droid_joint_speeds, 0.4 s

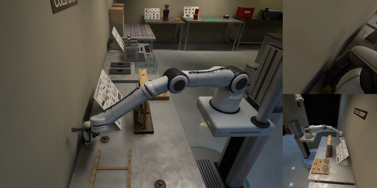R joints -14 78 44 -65 63 105, 883 65 26, 25 7 -97, 26 -97 0, 17, tips 22 46 177, 34 84 178, 8 84 178, -14 58 84, -30 58 75. Torso joints 553. Base. Camera 622 829 840, -7 -85 -53, -100 6 3

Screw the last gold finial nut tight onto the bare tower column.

[0.01, -0.33, 0.29, 0.02, -0.01, -0.07, 1.00, 0.000, 0.000, 0.000, 0.000, 0.000, 0.000, 0.000, 0.000, 0.000, 0.001, 0.005, -0.004, -0.001, 0.002, -0.004, 0.000, 0.000, 0.000, 0.000]
